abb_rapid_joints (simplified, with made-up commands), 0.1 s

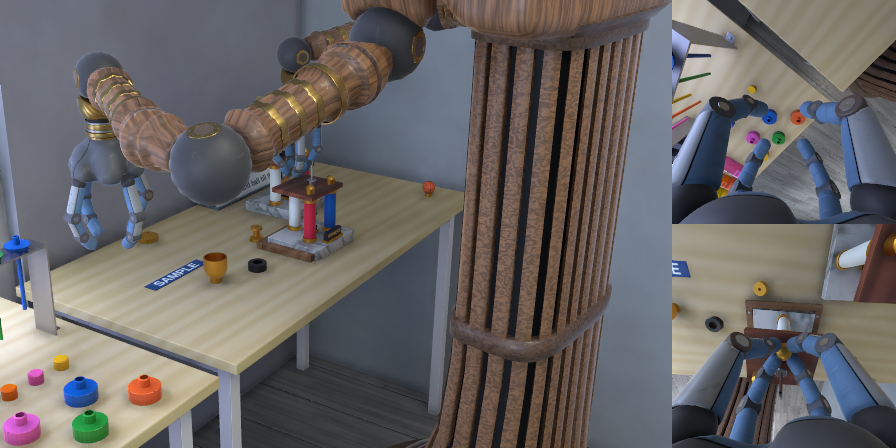R joints 39 84 -104 111 79 -79 -163, 608 -111 189, 0 0 -100, -55 -83 0, 18, tips 0 -19 178, 19 0 178, 0 19 177, -19 0 177. L joints 100 77 -90 123 79 -97 112, 446 561 268, 0 0 -100, 0 -100 0, 69, tips 0 45 179, 44 0 179, 0 -44 179, -44 0 179. Torso joints 383. Base. Camera -778 1442 874, 58 -72 -37, -77 -63 2
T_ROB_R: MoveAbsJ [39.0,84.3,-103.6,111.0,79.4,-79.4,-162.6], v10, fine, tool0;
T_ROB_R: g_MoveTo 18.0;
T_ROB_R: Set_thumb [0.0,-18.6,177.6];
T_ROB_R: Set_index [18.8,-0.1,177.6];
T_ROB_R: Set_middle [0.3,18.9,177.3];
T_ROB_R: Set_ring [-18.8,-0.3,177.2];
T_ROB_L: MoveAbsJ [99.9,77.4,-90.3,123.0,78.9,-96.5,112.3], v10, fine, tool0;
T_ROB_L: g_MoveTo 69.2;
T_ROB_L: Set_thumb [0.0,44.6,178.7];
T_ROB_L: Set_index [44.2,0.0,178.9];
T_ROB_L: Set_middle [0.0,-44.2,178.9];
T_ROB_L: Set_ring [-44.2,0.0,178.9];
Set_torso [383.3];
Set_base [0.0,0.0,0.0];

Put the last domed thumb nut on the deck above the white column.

T_ROB_R: MoveAbsJ [39.0,83.7,-103.9,110.5,79.2,-79.1,-163.0], v30, fine, tool0;
T_ROB_R: g_MoveTo 3.4;
T_ROB_R: Set_thumb [0.0,-8.8,172.0];
T_ROB_R: Set_index [3.8,1.5,169.6];
T_ROB_R: Set_middle [-0.3,3.7,169.1];
T_ROB_R: Set_ring [-4.4,-0.8,169.2];
T_ROB_L: g_MoveTo 69.7;
T_ROB_L: Set_thumb [0.0,45.1,179.1];
T_ROB_L: Set_index [45.2,0.0,179.2];
T_ROB_L: Set_middle [0.0,-45.3,179.2];
T_ROB_L: Set_ring [-44.3,0.0,179.2];
